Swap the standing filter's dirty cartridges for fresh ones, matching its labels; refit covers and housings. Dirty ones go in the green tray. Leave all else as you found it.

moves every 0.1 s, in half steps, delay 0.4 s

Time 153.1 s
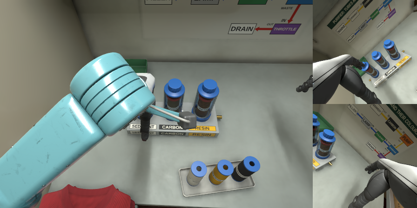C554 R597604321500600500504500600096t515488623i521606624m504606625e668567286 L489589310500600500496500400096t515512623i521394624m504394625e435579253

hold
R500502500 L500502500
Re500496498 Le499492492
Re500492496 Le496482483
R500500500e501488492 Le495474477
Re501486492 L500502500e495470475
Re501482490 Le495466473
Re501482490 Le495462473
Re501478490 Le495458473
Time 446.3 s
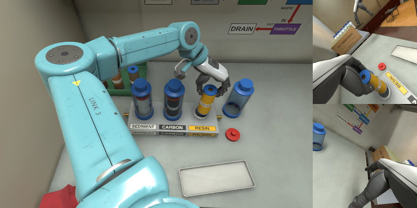C554 R625605285500600500554500584096t515488623i521606624m504606625e666556215 L537621348500600499400500509036t515478624i521426625m503426624e458561311

hold
L500506498
L500514496
L500524496
L500530498
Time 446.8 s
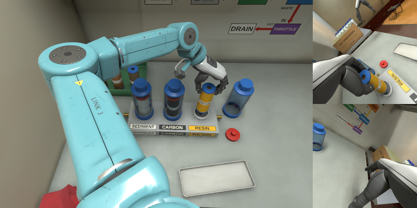C554 R625604285500600500554500584096t515488623i521606624m504606625e666556215 L537622351500600500400500506036t515478624i521426625m503426624e459561312

L500530498
L500524500
L500518500t502468489i500522494m501510498
L500514500
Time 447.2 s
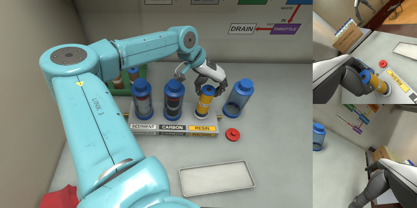C554 R625604285500600500554500584096t515488623i521606624m504606625e666556215 L537625350500600500400500506036t515478624i521426625m503426624e459562312

hold
hold
hold
hold
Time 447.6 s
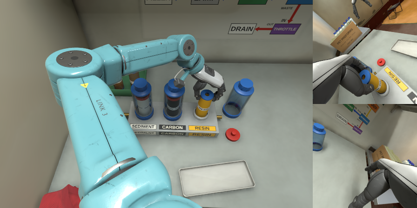C554 R625604285500600500554500584096t515488623i521606624m504606625e666556215 L537631350500600500400500506036t515477624i521426625m504426625e460564312

hold
L500500500500500500500
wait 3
L500500500t505469489
hold
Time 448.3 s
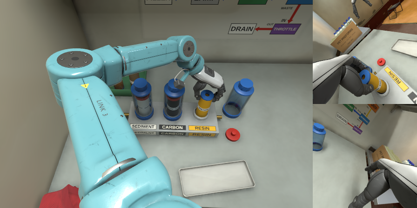C554 R625604285500600500554500584096t515488623i521606624m504606625e666556215 L537631350501600500400501506036t514477624i522426625m504426625e460564312

hold
hold
Lt502477494i499516497m500508498
Lt500493499i499505500m500502500
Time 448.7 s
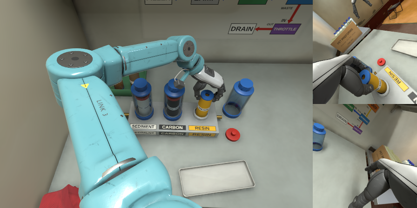C554 R625604285500600500554500584096t515488623i521606624m504606625e666556215 L537631350501600500400501506036t514477624i522426625m504425625e460564312

Lt500501500i500499500m500499500
Lt500501500i500499500m500499500
Lt500501500i500498500m500498500
Lt500501500i500498500m500497500
Lt500507500i500494500m500494500
Lt500510500i500494500m500494500
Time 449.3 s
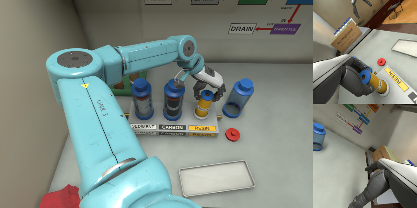C554 R625604285500600500554500584096t515488623i521606624m504606625e666556215 L537631350501600500400501506040t515480624i522425626m504425625e460564312

Lt500507500i499497500m500497500
Lt500502500
L500498500t500501500i500499500m500499500
L500490500
L498478498
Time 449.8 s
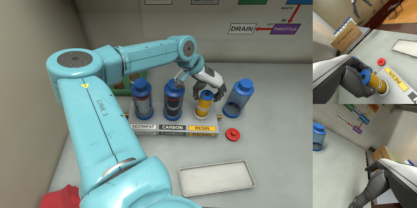C554 R625604285500600500554500584096t515488623i521606624m504606625e666556215 L537631350501600500400501506052t515486624i522419626m504419625e460564312

L500460498
L502450496500496502500
L506460481500488502500
L513482463498480500500
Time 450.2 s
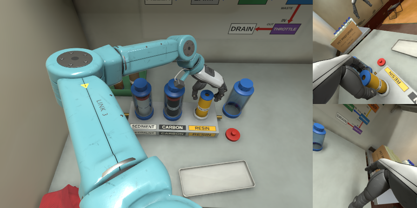C554 R625604285500600500554500584096t515488623i521606624m504606625e666556215 L537630350501600500400501506056t515489624i521418626m504417625e459564312

L525512447498472500500
L538534440500466500500t500503500i500496500m500497500
L547552445500464500500t500507500i500493500m500493500
L552560454500464498500m500494500
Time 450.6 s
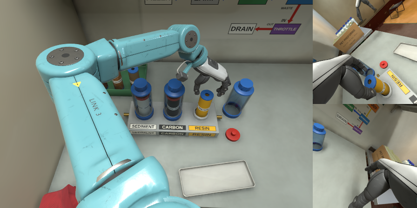C554 R625604285500600500554500584096t515488623i521606624m504606625e666556215 L538622348500600500400500502057t515489624i522418626m504417625e457561311

L555564465500462498500
L558566475500462498500
L558568485500462500500
L557568493500462500500e566550518
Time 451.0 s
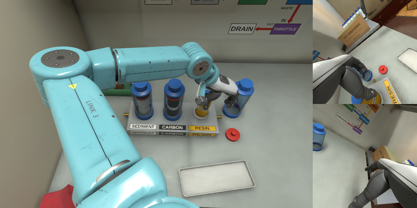C554 R625604285500600500554500584096t515488623i521606624m504606625e666556215 L545628337499600500402499479063t515492625i522414626m504414625e456562310

L551564498500466498500
L542556503500470498500
L530540504500478498500
L516524504502486500500
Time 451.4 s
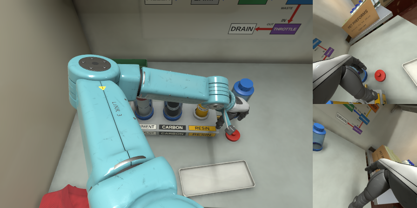C554 R625604285500600500554500584096t515488623i521606624m504606625e666556215 L557642331499600500411499454070t515496625i522411626m504411625e467571314

L506510503
hold
hold
hold
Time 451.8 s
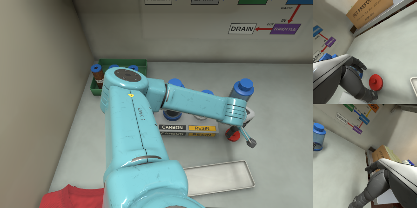C554 R625604285500600500554500584096t515488623i521606624m504606625e666556215 L566654331500600499423500436070t515496625i522411626m504411625e478581316

hold
L500510500
L500520500t500498500i499501500m500503500
L498534500t500495500i499503500m500505500
L498542500
L500538500i500503500
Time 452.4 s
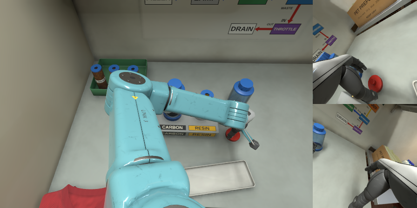C554 R625604285500600500554500584096t515488623i521606624m504606625e666556215 L567655331500600500425500434070t515496625i522411626m504411625e479582316

L500528500t500498500i500501500
L500516500t501489500i500506500m500504500
Lt500496500i500503500m500505500
L500502500t500493500i500508500m500510500
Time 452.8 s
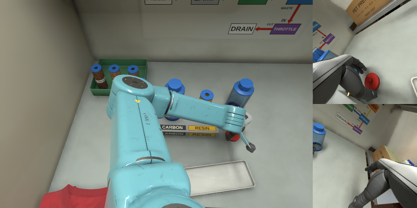C554 R625604285500600500554500584096t515488623i521606624m504606625e666556215 L567661331500600500425500434063t515492625i521413626m504415625e481585315

Lt500497500i500511500m500505500
Lt500501500i500505500m500501500
Lt500496499i500502499m500502499
L500500500t501484497i500507498m500505498
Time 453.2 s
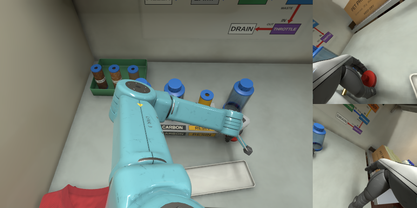C554 R625604285500600500554500584096t515488623i521606624m504606625e666556215 L567665331500600500425500434052t515486625i521418626m504418625e481587314

L500490500t502474495i500514497m500508498
L500476500t502473494i500516497m501509498
L498452502i499517497m501511498
L496428503e482458512
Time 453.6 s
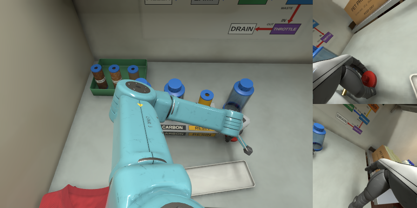C554 R625604285500600500554500584096t515488623i521606624m504606625e666556215 L567665331500600500425500434050t515487625i521422626m504422626e481588314

L489410509i499517497e476446513
L482402512t501474494e468444510
L474402517e461446503
L465404522e456446499
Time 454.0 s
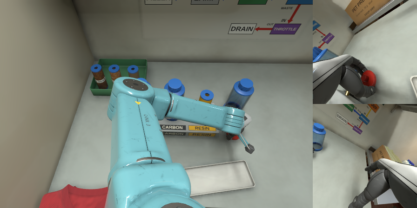C554 R625604285500600500554500584096t515488623i521606624m504606625e666556215 L567660331500600500425500434046t516484624i521423625m504423625e480585314

L454410531
L445420535
L438428543
L432438544
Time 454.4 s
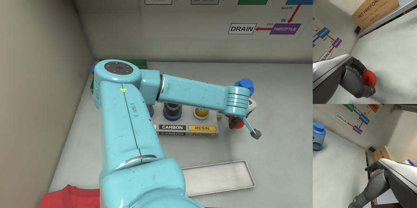C554 R625604285500600500554500584096t515488623i521606624m504606625e666556215 L563640334500600500425500434046t515484624i521423625m504423625e473574316

L432452544
L438466541
L454484531
L471496519
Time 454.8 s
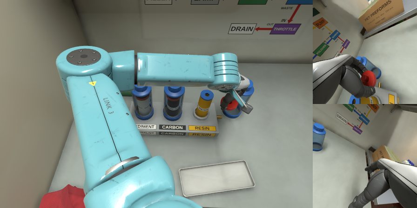C554 R625604285500600500554500584096t515488623i521606624m504606625e666556215 L552622341500600500425500434046t515484624i521423625m504423625e462564313

L489502509
L498502504
hold
hold
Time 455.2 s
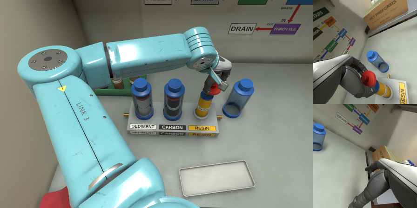C554 R625604285500600500554500584096t515488623i521606624m504606625e666556215 L539615349500600500425500434046t515484624i521423625m504423625e452560308

hold
L504510502495500507500
L507520505490500515500
L509528505487500521500t503473494
L509530505487500521500
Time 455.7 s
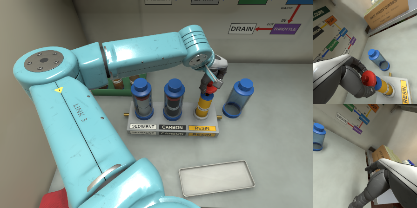C554 R625604285500600500554500584096t515488623i521606624m504606625e666556215 L537615350500600500425500434046t515484624i521423625m504423625e452560307

L508526503490500519500
L506522503492500513500e530498516
L504514502497500508500
L500508500
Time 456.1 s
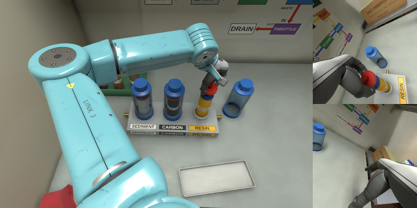C554 R625604285500600500554500584096t515488623i521606624m504606625e666556215 L538619351491599494426489434046t515484624i521423625m504423625e457561311

L496504498
L495502495
L495500495
L497500496500500498500
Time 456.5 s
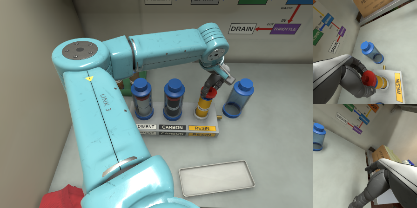C554 R625604285500600500554500584096t515488623i521606624m504606625e666556215 L539623351481597488427478435046t516484624i521423625m504424625e464561314

L497502496507500491500
L495504495514500484500
L493506495516500482500
L496508498516500482500
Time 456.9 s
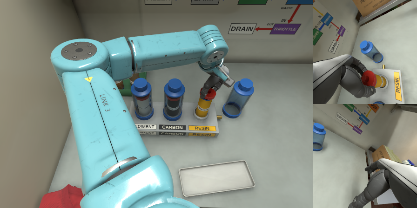C554 R625604285500600500554500584096t515488623i521606624m504606625e666556215 L538624351481597488427478435046t516484624i521423625m504424625e463561314

L500512498512502485500
L500514500507502493500
L500514500
L500518500500500500500
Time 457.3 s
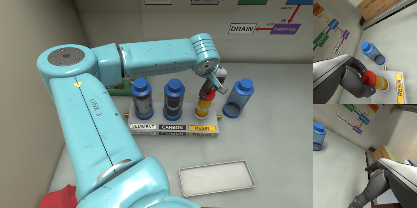C554 R625604285500600500554500584096t515488623i521606624m504606625e666556215 L538624350490599497426490434046t516484624i521423625m504424625e457562311

L500518500
hold
Lt501473494
hold
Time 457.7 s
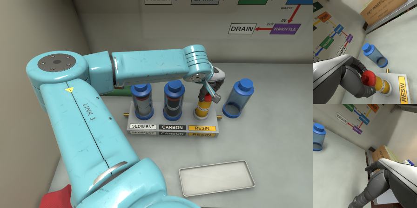C554 R625604285500600500554500584096t515488623i521606624m504606625e666556215 L538626350497600503425500434045t516484624i521423625m504424625e454563309

hold
L498506500
L498502500t500480496i500512498m500508498
Lt500493499i500504499m500503499
Lt500501500i500499500m500499500
Lt500501500m500499500
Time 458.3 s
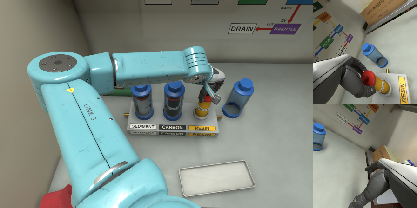C554 R625604285500600500554500584096t515488623i521606624m504606625e666556215 L538627350497600504425500434045t516484624i521424625m504424625e454563309

L500502500t500501500i500498500m500498500
Lt500502500i500498500m500498500
Lt500505500i500495500m500494500
Lt500506500i500493500m500493500
Li500495500m500495500
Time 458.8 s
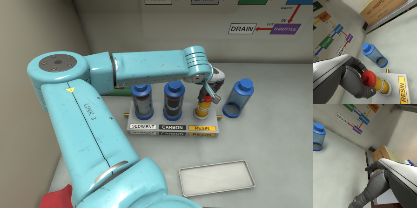C554 R625604285500600500554500584096t515488623i521606624m504606625e666556215 L538627350497600503425500434049t516486624i521422625m504422625e454563309

Lt499502500
L500498500t499501500i500499500m500498500
L500490500498500498500i500499500
L498480502497500496500
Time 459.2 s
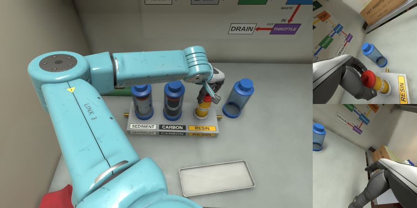C554 R625604285500600500554500584096t515488623i521606624m504606625e666556215 L538627350497600503425499434061t516491624i521416625m504416625e454563309

L498476502497500496500
L498478502497500496500
L500486500
hold
hold
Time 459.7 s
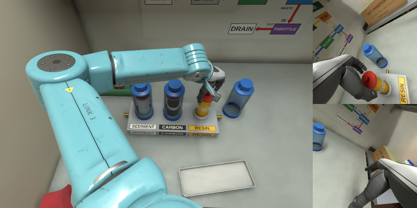C554 R625604285500600500554500584096t515488623i521606624m504606625e666556215 L538626350498600502425500434064t515493624i522414625m504414625e454563308

Lt500497500i500503500m500503500
Lt500491500i500509500m500508500
Lt500488500i500513500m500512500
Lt500488500i500512500m500512500
